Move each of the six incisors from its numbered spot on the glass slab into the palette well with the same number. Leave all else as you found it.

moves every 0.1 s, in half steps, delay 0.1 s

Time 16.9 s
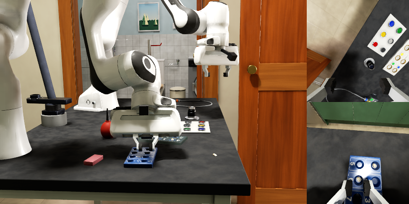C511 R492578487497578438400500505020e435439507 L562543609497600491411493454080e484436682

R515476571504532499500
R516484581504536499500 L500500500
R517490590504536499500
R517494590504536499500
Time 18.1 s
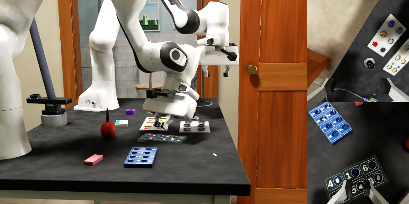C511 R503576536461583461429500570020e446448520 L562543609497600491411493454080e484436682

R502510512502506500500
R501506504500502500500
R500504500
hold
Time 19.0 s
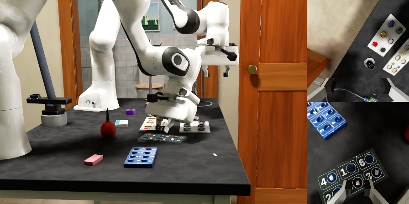C511 R504580540459584463433500574020e449452521 L562543609497600491411493454080e484436682

R500512500
R500506500
R500504500
hold
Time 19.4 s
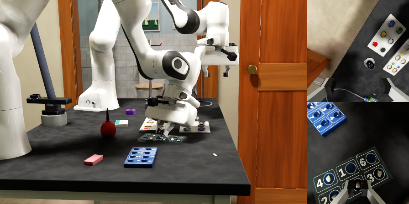C511 R504583540460584462432500573013e450454521 L562543609497600491411493454080e484436682

R500502500502500500495
hold
hold
hold
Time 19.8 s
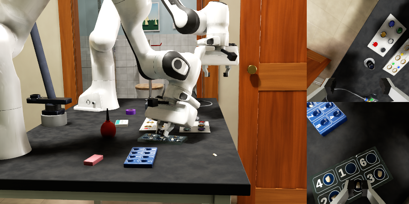C511 R504583540460584463432499573012e450454521 L562543609497600491411493454080e484436682

hold
hold
hold
hold
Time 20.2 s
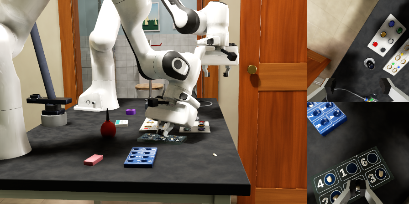C511 R504583540460584463432499573007e450454521 L562543609497600491411493454080e484436682

hold
hold
hold
hold
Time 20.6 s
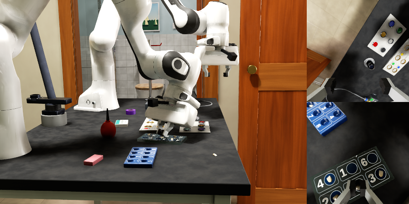C511 R504583540460584463432500573007e450454521 L562543609497600491411493454080e484436682

hold
hold
hold
hold
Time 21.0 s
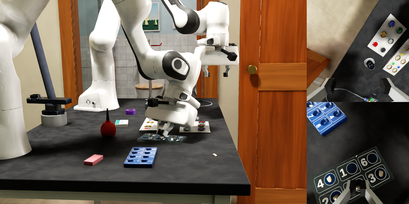C511 R504583540460584463432500573007e450454521 L562543609497600491411493454080e484436682

hold
hold
hold
hold
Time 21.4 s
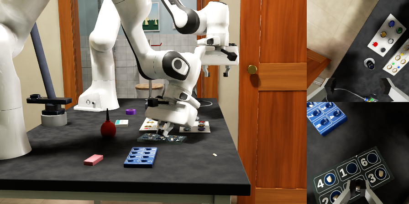C511 R504583540460584463432500573007e450454521 L562543609497600491411493454080e484436682

hold
hold
hold
hold
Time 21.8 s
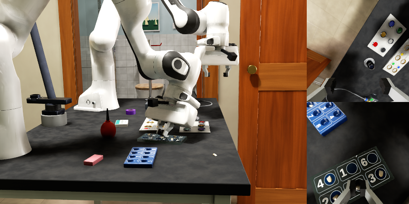C511 R504583540460584463432500573007e450454521 L562543609497600491411493454080e484436682

hold
hold
hold
hold
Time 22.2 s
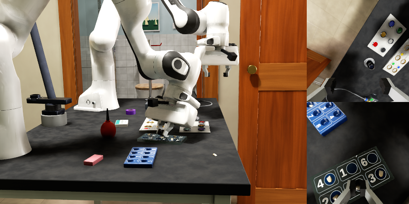C511 R504583540460584463432500573007e450454521 L562543609497600491411493454080e484436682

hold
hold
hold
hold
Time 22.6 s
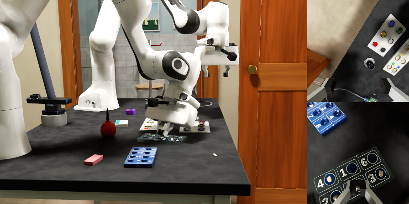C511 R504583540460584463432500573007e450454521 L562543609497600491411493454080e484436682

hold
hold
hold
R497488493
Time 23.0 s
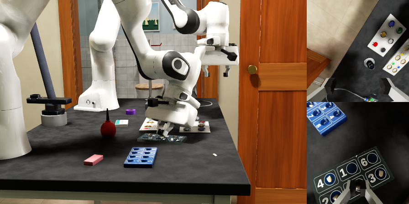C511 R504583540460584463432500573007e450454521 L562543609497600491411493454080e484436682

R495474481
R494466461498502500500
R487470439
R484476419
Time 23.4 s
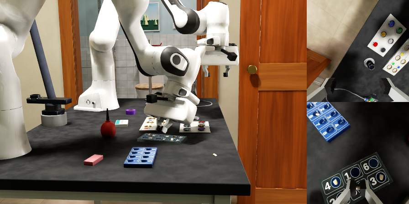C511 R503579535460584463432500573007e447450519 L562543609497600491411493454080e484436682

R482480406500500502500
R479486400497502504500
R479490400
R479494400498502502500
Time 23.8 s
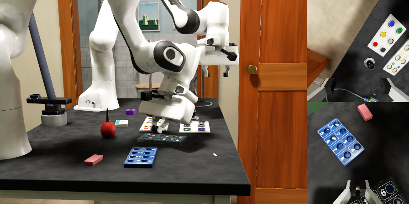C511 R499574515459583462432500574007e441443513 L563543609497600490411493454080e484436682

R479498400
R481502402498502502500
R482504408
R484506421
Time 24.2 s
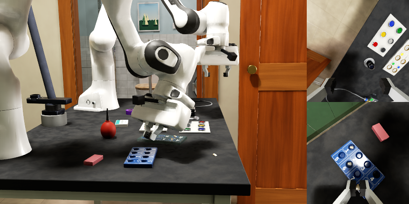C511 R494574493457582462433500574007e438441506 L563543609497600490411493454080e484436682

R486510435498500502500
R491512452
R495512469
R496508483
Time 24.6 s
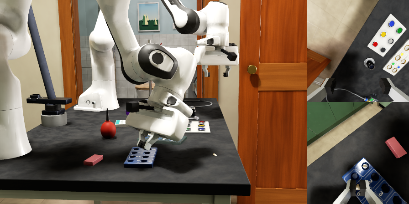C511 R490576479456581461433500575007e438441502 L562543609497600491411493454080e484436682

R497506493
R500504500
hold
hold
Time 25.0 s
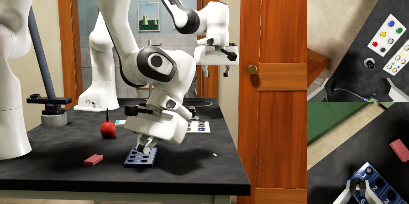C511 R490577476456581461433500575007e438442501 L562543609497600491411493454080e484436682

R500500500
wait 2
R500508500500502500500
R500514500
R500518500
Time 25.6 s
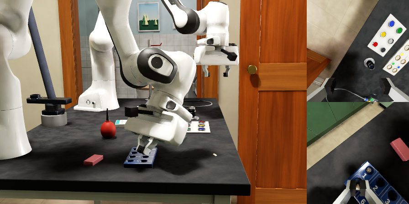C511 R490578476456581461434500575007e439442501 L563543609497600491411493454080e484436682

R502516500
R498514500
R500508500
R500504500
